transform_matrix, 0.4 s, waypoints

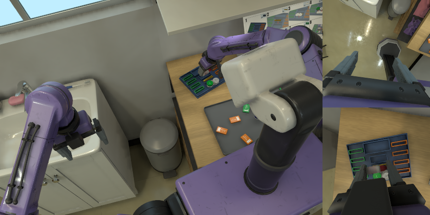R 680 -216 877, 35 6 -93, 16 -99 0, 54. L 340 341 1205, 0 0 -100, 0 -100 0, 94. Base. Camera -71 197 1827, 56 -12 -82, -39 -91 -14
right matrix: 0.922 0.156 0.355 0.680 0.145 -0.988 0.059 -0.216 0.360 -0.003 -0.933 0.877; gripper: 0.054
left matrix: 1.000 0.000 0.001 0.340 0.000 -1.000 -0.002 0.341 0.001 0.002 -1.000 1.205; gripper: 0.094
base: 0.000 0.000 0.000

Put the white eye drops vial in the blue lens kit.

right matrix: 0.914 0.171 0.368 0.702 0.159 -0.985 0.061 -0.217 0.373 0.003 -0.928 0.854; gripper: 0.051
left matrix: 1.000 0.000 0.001 0.340 0.000 -1.000 -0.002 0.340 0.001 0.002 -1.000 1.205
